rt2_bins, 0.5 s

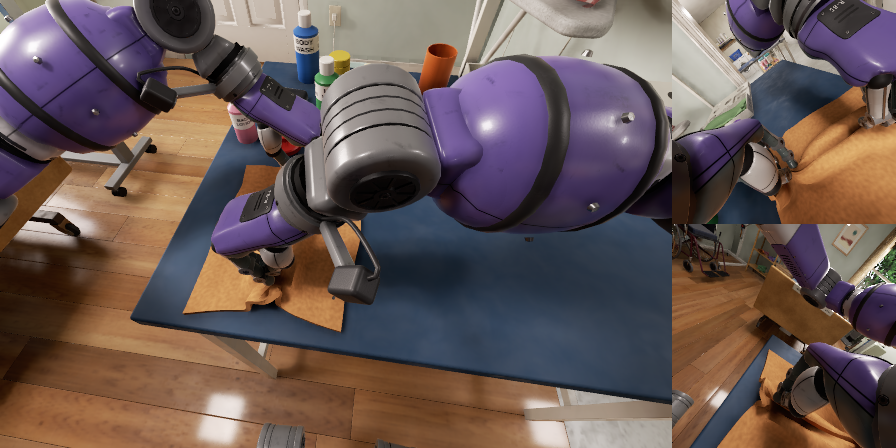R 332 109 34, 0 0 -100, 2 100 0, 0, tips 12 49 120, 21 45 124, 4 52 125, -13 48 122. L 492 107 33, 0 0 -100, 2 100 0, 0, tips 16 -46 121, 29 -55 125, 4 -58 124, -13 -52 122. Base. Head 8 56. Camera 198 10 354, 55 8 -83, 14 -99 0

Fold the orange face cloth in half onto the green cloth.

0 129 128 129 128 128 128 104 125 81 140 130 170 135 128 159 131 128 156 128 128 128 135 128 128 128 255 128 128 128 128 131 127 128 128 128 128 129 128 128 128 128 128 128
